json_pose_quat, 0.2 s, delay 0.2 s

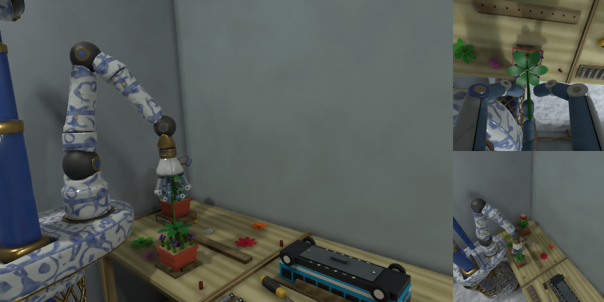R 241 -208 244, -2 -3 -100, -61 -79 4, 20, tips 0 -18 133, 16 9 133, -15 9 132. Base. Camera -552 -942 599, 83 53 -18, 53 -85 -6
{"arm": {"position": [0.241, -0.208, 0.244], "rotation": [0.020, 0.946, -0.323, -0.005], "gripper": 0.020, "thumb": [0.000, -0.018, 0.133], "index": [0.016, 0.009, 0.133], "middle": [-0.015, 0.009, 0.132]}, "base": [0.000, 0.000, 0.000]}

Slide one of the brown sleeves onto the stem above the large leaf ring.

{"arm": {"position": [0.242, -0.210, 0.302], "rotation": [0.015, 0.944, -0.330, -0.007], "gripper": 0.019, "thumb": [0.000, -0.018, 0.132], "index": [0.015, 0.008, 0.132], "middle": [-0.015, 0.009, 0.133]}}
